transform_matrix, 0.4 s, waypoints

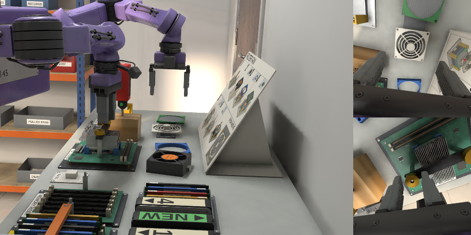R 352 72 97, 0 0 -100, 0 -100 0, 35. L 454 315 135, 0 -1 -100, 97 25 0, 94. Base. Camera 869 -1080 415, -26 94 -24, 96 28 4
right matrix: 1.000 0.005 -0.001 0.352 0.005 -1.000 -0.002 0.072 -0.001 0.002 -1.000 0.097; gripper: 0.035
left matrix: -0.253 0.967 0.003 0.454 0.967 0.254 -0.008 0.315 -0.009 0.001 -1.000 0.135; gripper: 0.094
base: 0.000 0.000 0.000

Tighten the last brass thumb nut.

right matrix: 1.000 0.005 -0.002 0.363 0.005 -1.000 -0.003 0.014 -0.002 0.003 -1.000 0.144; gripper: 0.075
left matrix: -0.254 0.967 0.003 0.454 0.967 0.254 -0.006 0.315 -0.007 0.001 -1.000 0.135
